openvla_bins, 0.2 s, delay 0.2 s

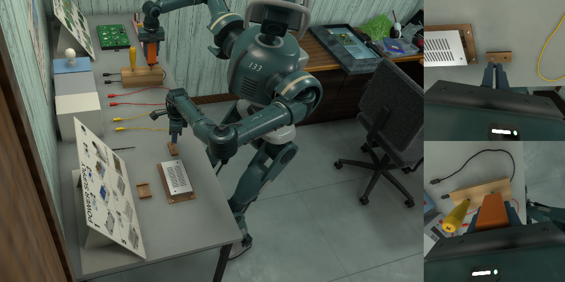R -277 -401 1723, -12 70 70, 95 -12 28, 42. L -147 -8 1479, -13 70 70, -6 -71 70, 7. Base. Camera 1129, 12 -70 -70

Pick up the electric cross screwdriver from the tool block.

128 128 128 128 128 128 65 133 145 116 128 128 128 0 128 128 128
